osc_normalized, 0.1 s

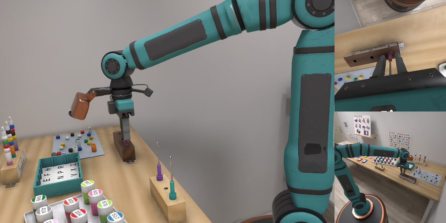R 372 -424 80, 0 0 -100, 32 95 0, 26. Base. Camera 796 363 379, -58 -77 -25, -79 62 -6

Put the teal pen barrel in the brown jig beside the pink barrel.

[0.001, 0.002, 0.082, 0.000, 0.000, 0.000, 0.52, 0.000, 0.000, 0.000]
